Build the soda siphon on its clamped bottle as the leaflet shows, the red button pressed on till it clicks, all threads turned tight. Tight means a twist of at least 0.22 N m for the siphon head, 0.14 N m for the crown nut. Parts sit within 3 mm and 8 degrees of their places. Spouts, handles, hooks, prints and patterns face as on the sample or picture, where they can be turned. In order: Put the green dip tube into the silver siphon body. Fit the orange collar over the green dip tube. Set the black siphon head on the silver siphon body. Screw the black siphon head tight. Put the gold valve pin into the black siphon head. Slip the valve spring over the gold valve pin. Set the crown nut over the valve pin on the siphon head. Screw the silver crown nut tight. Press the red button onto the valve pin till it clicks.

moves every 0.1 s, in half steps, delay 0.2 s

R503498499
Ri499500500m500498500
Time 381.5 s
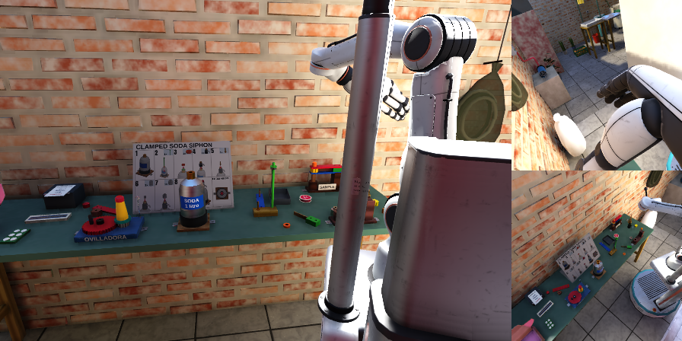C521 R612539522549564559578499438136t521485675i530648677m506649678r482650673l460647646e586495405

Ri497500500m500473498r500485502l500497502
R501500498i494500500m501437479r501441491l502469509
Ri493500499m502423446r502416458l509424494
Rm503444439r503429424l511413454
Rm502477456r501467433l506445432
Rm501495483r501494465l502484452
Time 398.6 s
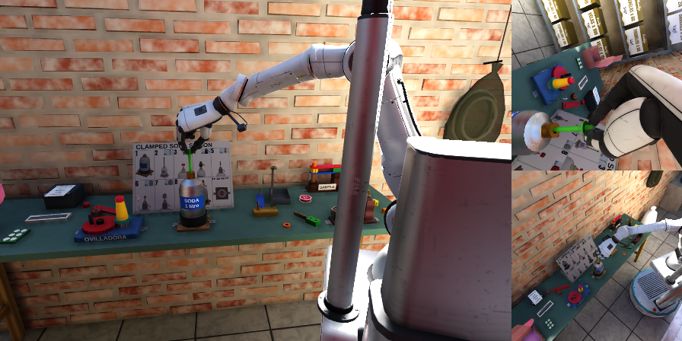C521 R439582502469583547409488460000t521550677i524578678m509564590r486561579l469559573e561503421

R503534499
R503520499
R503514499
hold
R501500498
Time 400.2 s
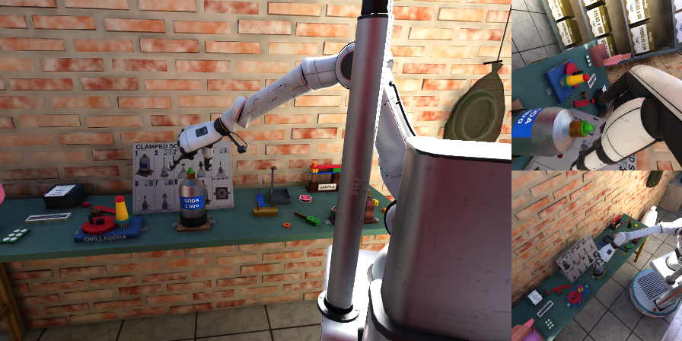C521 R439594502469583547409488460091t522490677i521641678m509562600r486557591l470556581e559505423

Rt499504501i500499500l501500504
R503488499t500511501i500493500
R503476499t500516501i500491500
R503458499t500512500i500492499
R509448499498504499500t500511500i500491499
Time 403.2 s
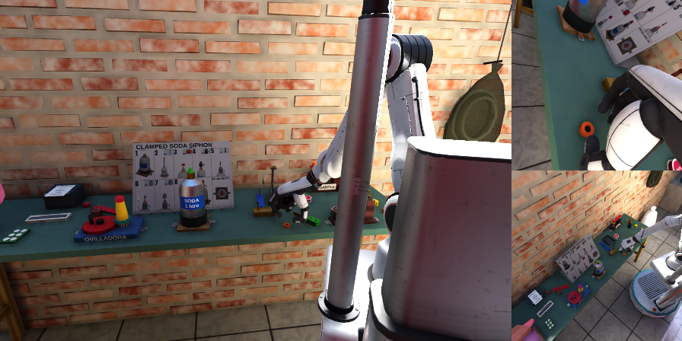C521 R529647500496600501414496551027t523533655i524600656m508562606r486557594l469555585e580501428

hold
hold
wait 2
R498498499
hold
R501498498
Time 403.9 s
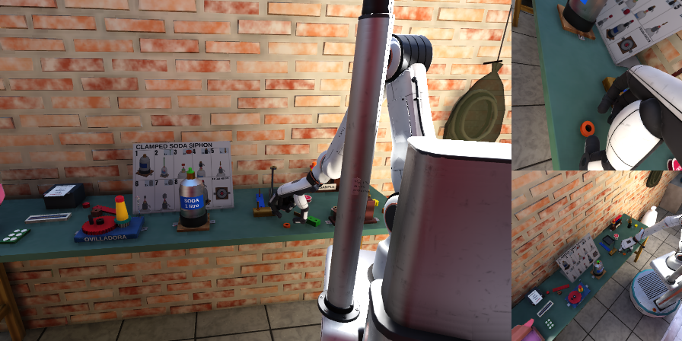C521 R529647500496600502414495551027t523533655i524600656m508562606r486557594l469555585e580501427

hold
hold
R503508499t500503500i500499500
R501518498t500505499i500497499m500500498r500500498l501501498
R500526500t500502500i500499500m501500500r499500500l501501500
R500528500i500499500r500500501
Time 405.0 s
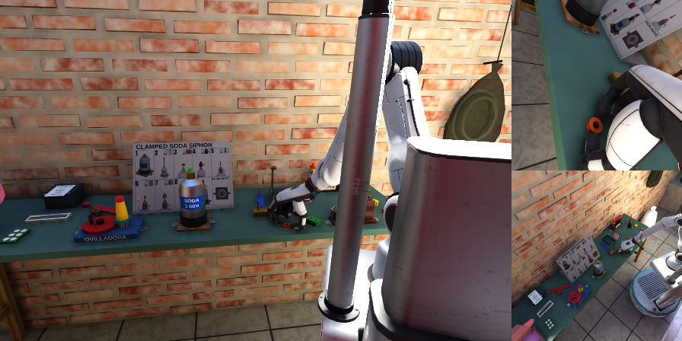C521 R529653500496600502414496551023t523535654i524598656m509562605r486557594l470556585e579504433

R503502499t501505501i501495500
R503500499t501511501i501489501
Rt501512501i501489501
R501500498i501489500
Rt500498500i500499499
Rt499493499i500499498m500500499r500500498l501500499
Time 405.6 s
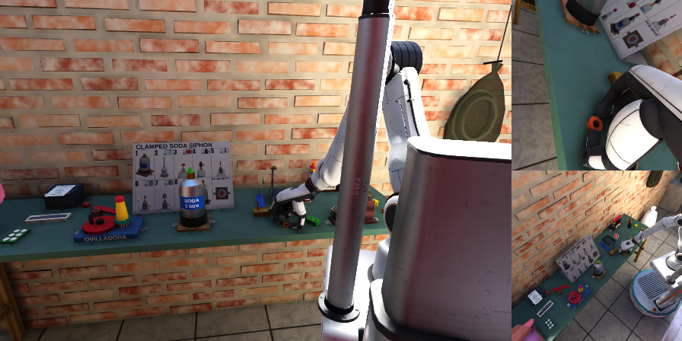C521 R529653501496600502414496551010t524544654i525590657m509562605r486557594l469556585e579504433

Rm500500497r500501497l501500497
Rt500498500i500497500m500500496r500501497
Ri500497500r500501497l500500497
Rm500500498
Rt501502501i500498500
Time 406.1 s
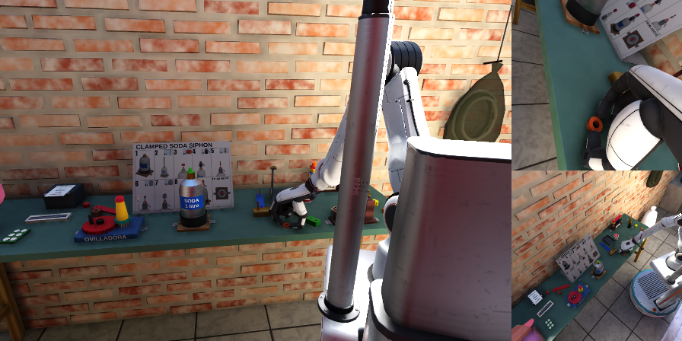C521 R529654501496600502414495551013t524540653i525588656m509562602r486558591l470556582e579504433

Rm500500499
hold
Ri500498500
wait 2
R501498498
R501496498
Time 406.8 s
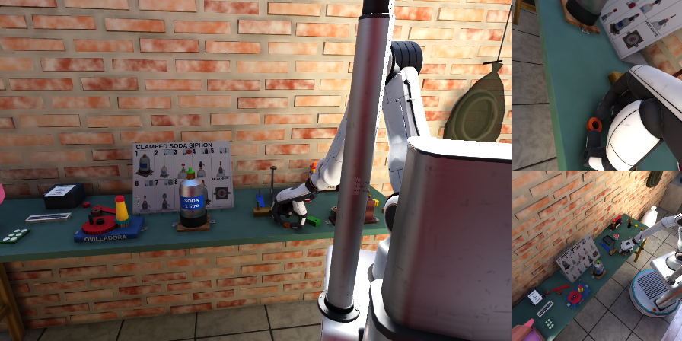C521 R529653500496600502414496551011t524541654i525585657m509562600r486558589l470556581e579504433

R501494498
R503490499t500503499i500497499
R503480499
R501472498
R495458496
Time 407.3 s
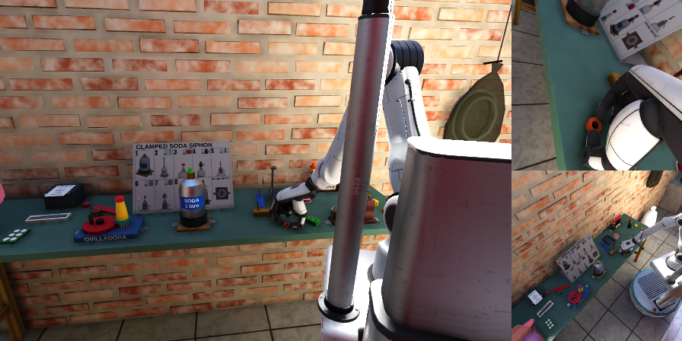C521 R529651500496600502414495551010t524542655i525585657m509562600r486558589l470556581e579503431

R484448492
R462438481
R443438470
R426442464499498502500
R417448465
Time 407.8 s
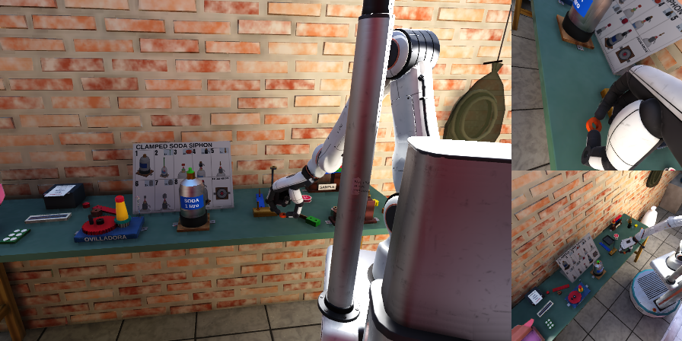C521 R523639498496600502414495551010t524542655i525585657m509562600r486558589l470556581e580499422

R415448471497498501500
R414444479497498501500
R415438490499498502500
R416434499499498502500
R418434504499498502500
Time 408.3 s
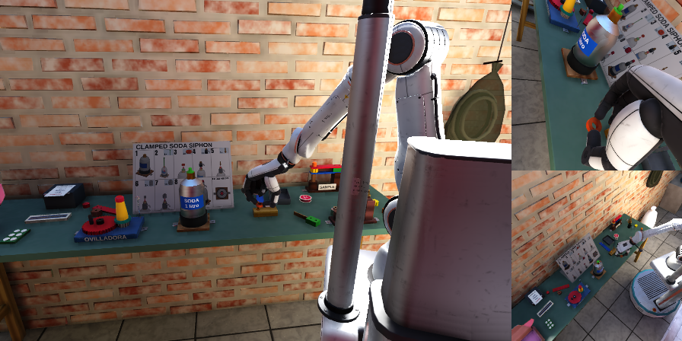C521 R500625491496600501413496549010t524542655i525585657m509562600r486558589l470556581e579496412

R419434508499498502500
R418434512499496502500
R419436514
R418438516
R418440518501498503500
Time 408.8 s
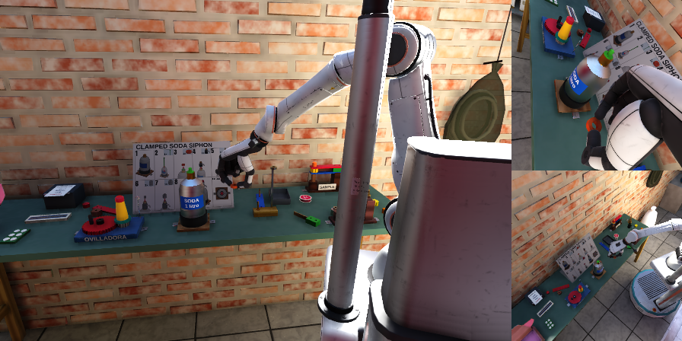C521 R477608493497600501412497547010t524542655i525585657m509562600r486558589l470556581e574497412

R419442521
R416442522501498503500
R414448523501498503500
R415460526501498503500
R428486524501498503500
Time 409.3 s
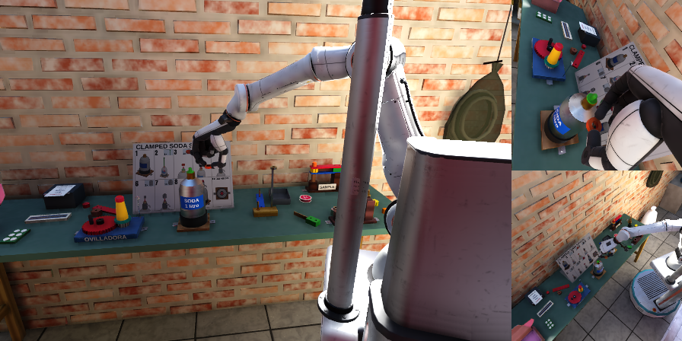C521 R454592500497600501411497545010t524542655i525585657m509562600r486558589l470556581e563502419

R443510518
R467522510
R489522502
R502512501
hold
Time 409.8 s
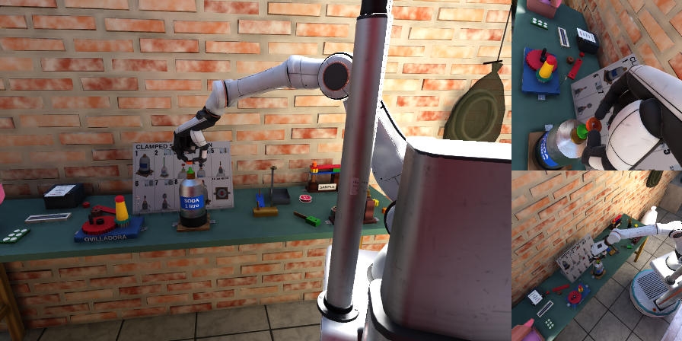C521 R438592505497600501410497544010t524542655i525585657m509562600r486558589l470556581e551510428

hold
hold
R501504496
R501508496502500501500
R501508496
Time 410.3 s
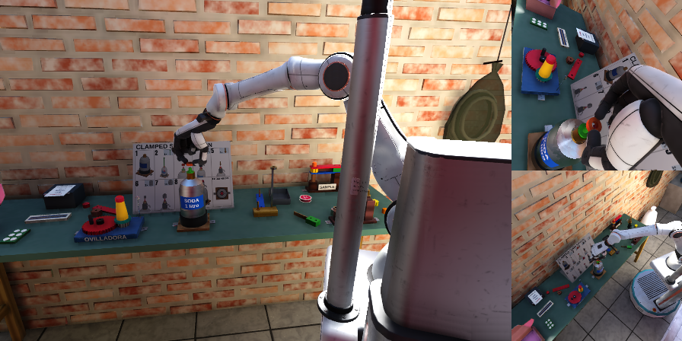C521 R438593505496600502411496544010t524542655i525585657m509562600r486558589l470556581e551510428

R503506499
R503508499
R503508499
R501504498
hold
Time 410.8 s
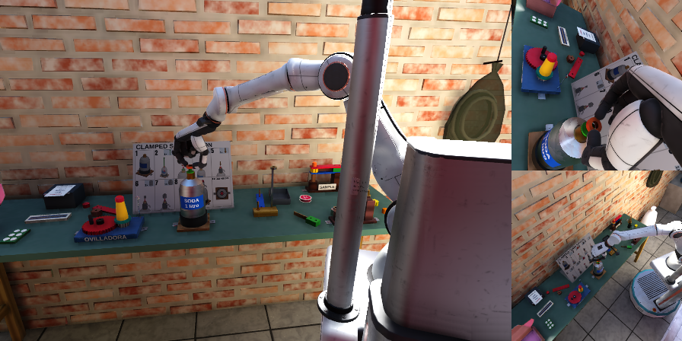C521 R438596505496600502410496544010t524542655i525585657m509562600r486558589l470556581e550511428

hold
hold
R503502499
R504508499
R504510499
R502508501
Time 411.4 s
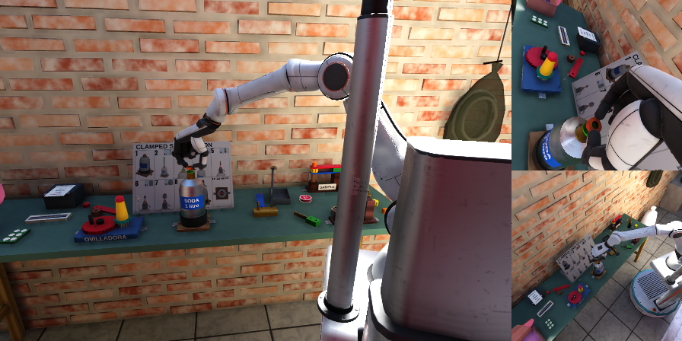C521 R438597505496600502410496544010t524542655i525585657m509562600r486558589l470556581e550511428

R503504499
R503502499
hold
hold
hold
Rr500500499l501501500
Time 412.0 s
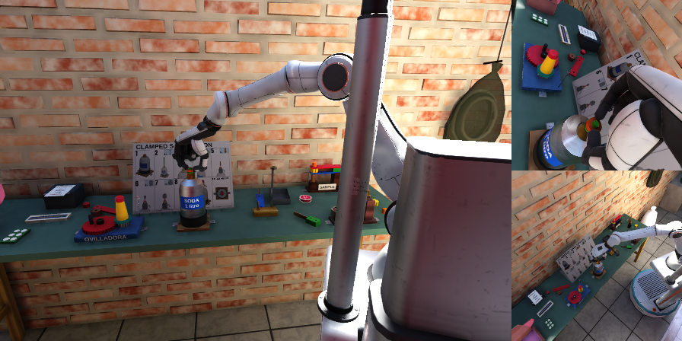C521 R438599505496600502410496544010t524542655i525585657m509562600r486558589l470556581e550511428

Rt500499503i499503505
Rt499484516i496524519m500500502r500500501
Rt498466523i494548521m500500503r500499502l500500501
Rt499449516i496551512m500500503r500500503l500499502
Rt501462506i501532501m500500504r500500503l500500502
Rt499478498r500500503l500500502
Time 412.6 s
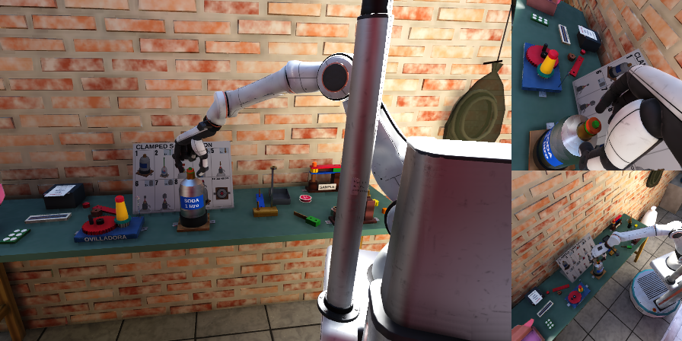C521 R438599505496600502411496544067t523508678i519632679m509561603r486557591l470556582e550511428

Rt499492498i502508498l500500502
Rt498496499
R503496499t499504501i500495501
R503490499t500511501i500486501
R503480499t500514501i500484501
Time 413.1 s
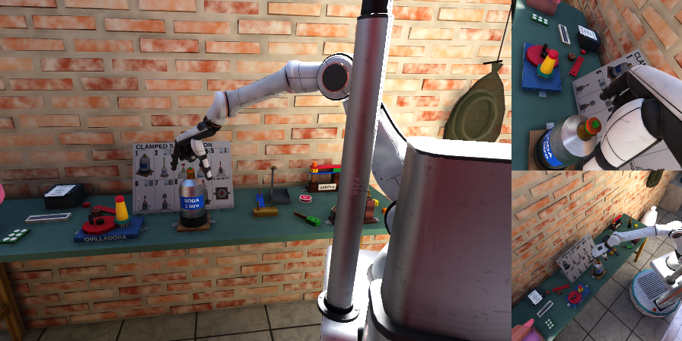C521 R438599505496600502410496544098t522485675i522648676m509561605r486557594l469556584e550511428

R503462499i500489500
R503444499i500489500
R501424498i500488500
R503414499t500501498i500488500
R503408497t500508499i500488500
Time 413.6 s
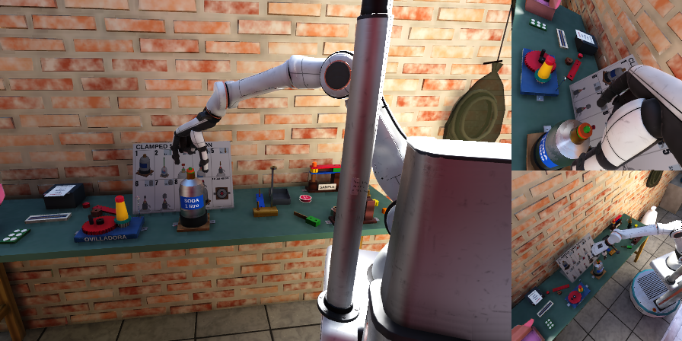C521 R439587505496600502411495545070t522501677i522623678m509561606r486557594l469556584e552509427

R503408497t500511500i500488500
R501420498t500512500i500495500
R501436498t500512500i500496500
R503456499t500511500
R503470499t500511500
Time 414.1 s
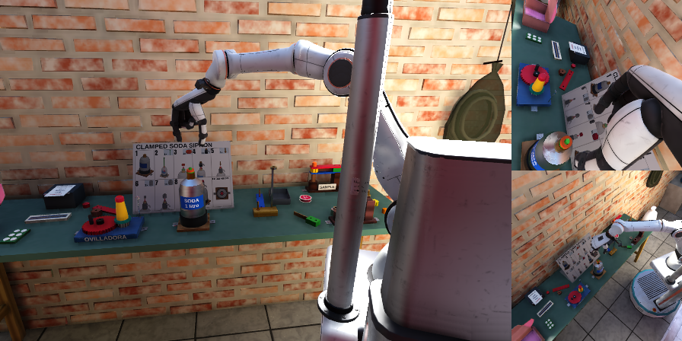C521 R438567505496600502411495545052t522512677i522609678m509561606r486557594l469556584e553509426

R503484499t500501500i500497500m500500499r500500499
Rt499500500i500499500m500501500r499500500
Rt500503500
Rt500504500i500498500m500500499r500500499l501500499
Rt500502500i499501500m500500501r500500501l501499500
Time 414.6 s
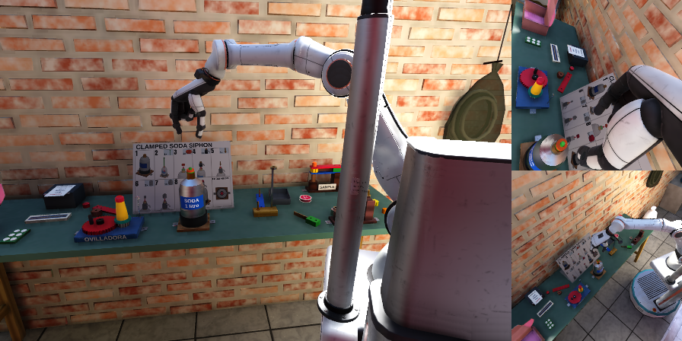C521 R438561505496600502411496544042t521521677i522606678m509562605r486557593l469556584e552509427

Rt500502500
Rm500500501r500500501
R503500499
hold
hold
hold
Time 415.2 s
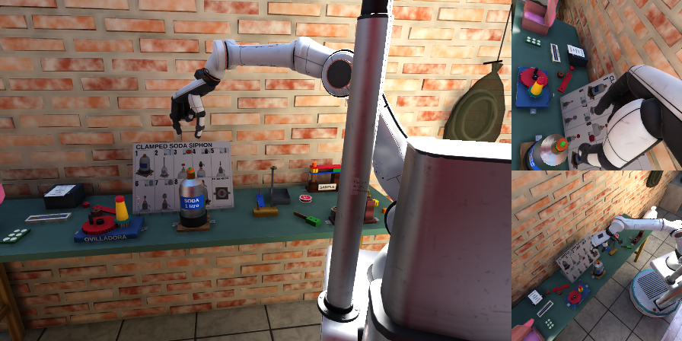C521 R438562505496600502411496544037t521526677i521607678m509562606r486557594l470555584e552509427

B503501500
B513506500
B527512500
B540518500
B548521500
R504498501498500499500 B550522500
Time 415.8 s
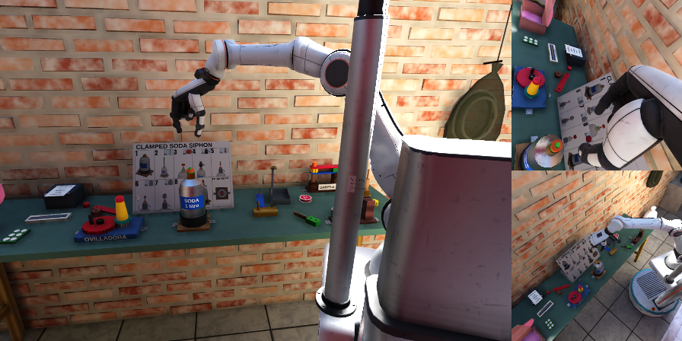C521 R438561510496600503411495545037t521526677i521607678m509562606r486557594l470555584e551509432

B546521500
B537517500
B525511500
hold
hold
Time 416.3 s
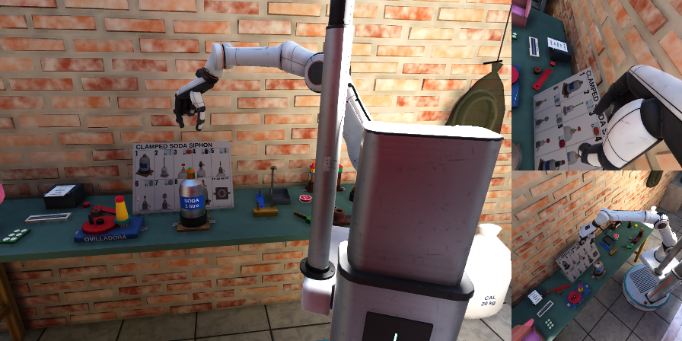C521 R433562540497600501411496545037t521526677i521607678m509562606r486557594l470555584e546509462

hold
hold
hold
hold
hold
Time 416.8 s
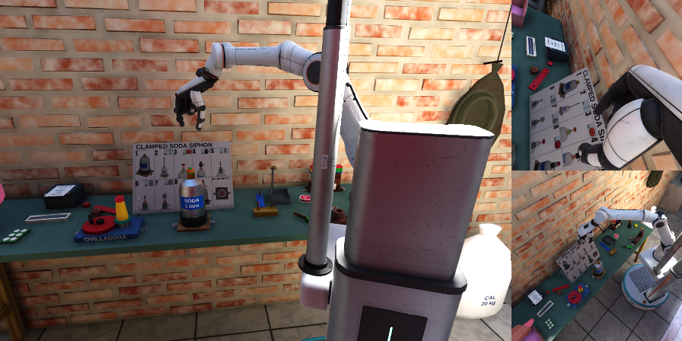C521 R433562540497600502411496545037t521526677i521607678m509562606r486557594l470555584e546509462

hold
R507490498500502500500t500496500i501504500
R515482501500506500500
R537480502500510500500i500503500
R561488506500514500500
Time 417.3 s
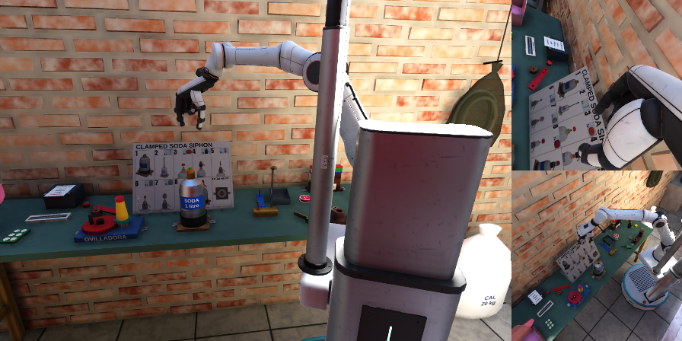C521 R434561540497600502411496546040t521524677i521609678m509562606r486557594l470555584e546509462

R585498510500518500500
R594510509500522500500
R600520511500526500500
R600524511501526498500
R602526512501528498500
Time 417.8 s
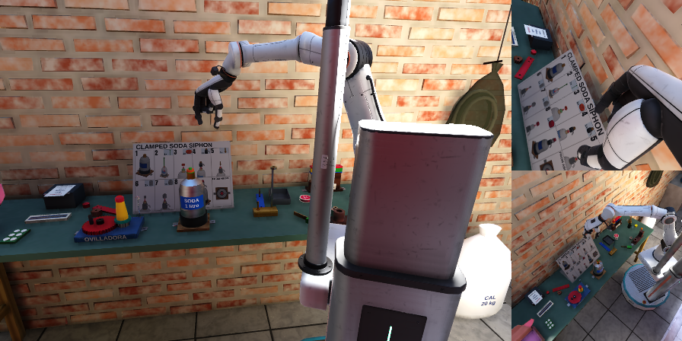C521 R453561542496600502420496560043t521522677i521611678m509562606r486557594l470555584e558501454

R598526510501530498500
R597528512499530497500
R597528512499530496500
R600528511499530496500
R600528511501532498500
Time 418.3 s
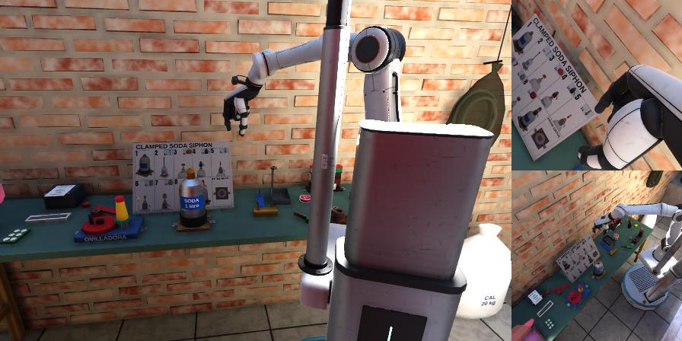C521 R480568545496600503440496580043t521522677i521611678m509562606r486557594l470555584e573496442

R599528513501534498500
R597528512499534496500
R599528513499534496500
R597528512501532498500
R599528513501534498500
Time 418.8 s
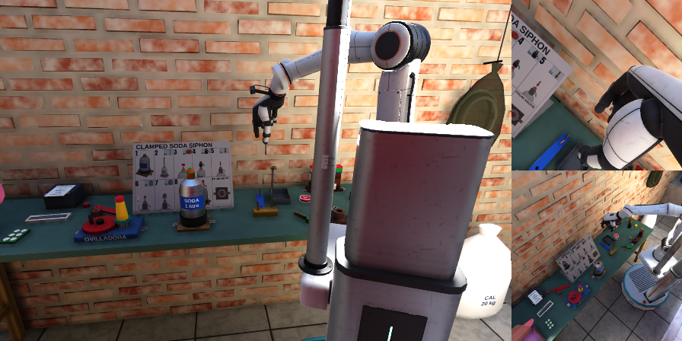C521 R509577549498600503470496595043t521522677i521611678m509562606r486557594l470555584e582494432

R599528513499536496500
R597528512499534496500
R599528513501534498500
R601528514501534498500
R599528513499534496500
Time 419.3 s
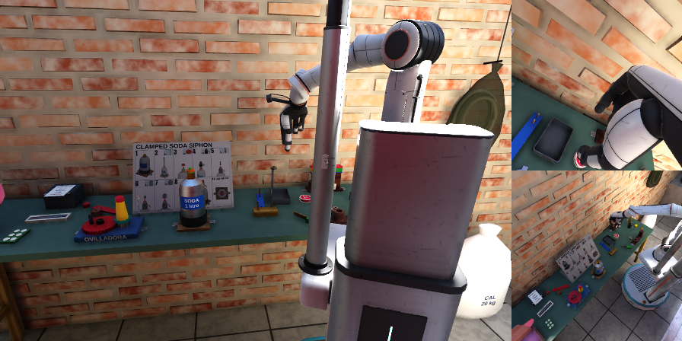C521 R536585552499600504501496600043t521522677i521611678m509562606r486557594l470555584e585494426

R599528513499534496500
R601528514501536498500
R599526515501534498500
R599528513499532496500
R599528513499532496500
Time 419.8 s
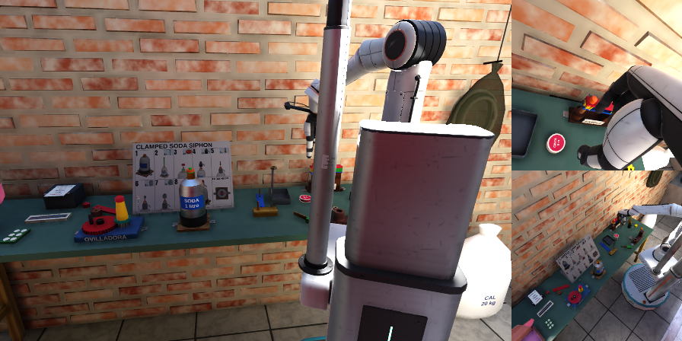C521 R560592554500600503530497595043t521522677i521611678m509562606r486557594l470555584e585494426

R601528514501532496500
R599528515501532496500
R599530515501530498500
R597534514501528498500
R595540512501528496500
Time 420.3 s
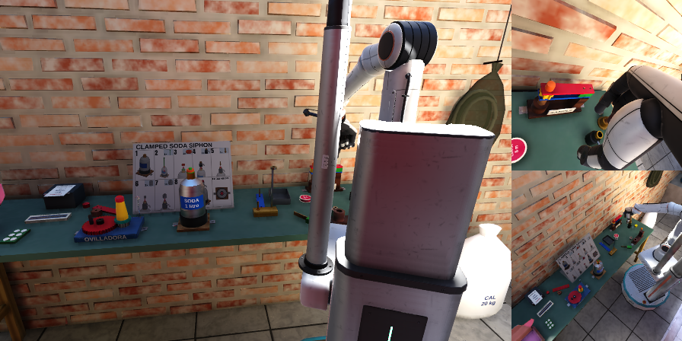C521 R586600558501600503556497583043t521522677i521611678m509562606r486557594l470555584e584494431

R589548512501528496500
R583558511499526496500
R563562509499522496500
R542558508501518498500
R521544505503512499500
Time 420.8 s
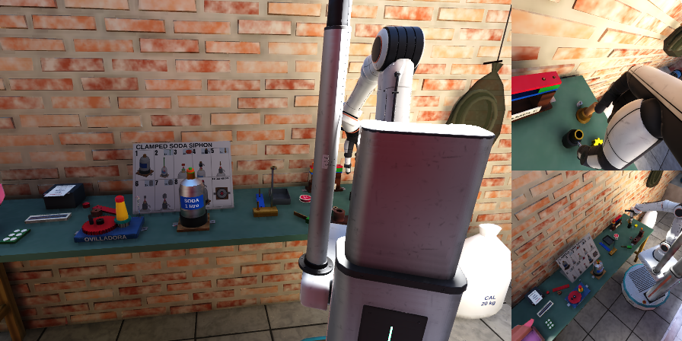C521 R611615560502600501576497565043t521522677i521611678m509562606r486557594l470555584e585496447

R510528501501508496500
R503512499
hold
hold
hold
